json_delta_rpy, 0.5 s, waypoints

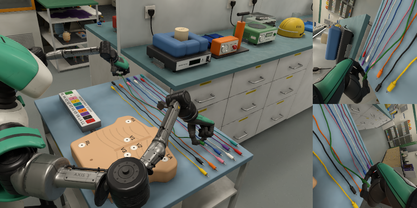R 669 -309 901, -4 -41 -91, 98 18 -12, 1, tips 17 36 106, 18 58 108, 6 46 63, -10 43 56, -22 41 51. L 677 345 899, 0 48 -88, -99 15 8, 1, tips 17 -35 106, 18 -58 108, 7 -45 63, -10 -43 56, -22 -41 51. Base. Camera 103 -790 1523, 50 68 -53, 82 -57 5

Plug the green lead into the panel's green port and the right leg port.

{"right": {"position": {"x": -82.3, "y": 56.8, "z": 40.0}, "rotation": {"roll": 15.0, "pitch": 7.6, "yaw": 8.9}, "grip": 0.00, "thumb": {"thumb_x": 1.2, "thumb_y": 12.8, "thumb_z": -6.8}, "index": {"index_x": 2.2, "index_y": -11.7, "index_z": -6.6}, "middle": {"middle_x": 0.0, "middle_y": -0.4, "middle_z": 0.4}, "ring": {"ring_x": -0.1, "ring_y": -0.1, "ring_z": 0.1}, "little": {"little_x": 0.4, "little_y": 0.0, "little_z": -0.1}}, "left": {"position": {"x": -58.8, "y": -32.4, "z": 40.0}, "rotation": {"roll": -15.1, "pitch": 6.3, "yaw": -7.8}, "grip": 0.00, "thumb": {"thumb_x": 1.1, "thumb_y": -10.0, "thumb_z": -5.5}, "index": {"index_x": 2.0, "index_y": 9.0, "index_z": -5.6}, "middle": {"middle_x": 0.0, "middle_y": 0.0, "middle_z": -0.1}, "ring": {"ring_x": -0.1, "ring_y": -0.5, "ring_z": 0.0}, "little": {"little_x": 1.2, "little_y": 1.8, "little_z": 1.3}}, "base": {"forward": -0.1, "left": 0.4, "turn_left": 0.0}}
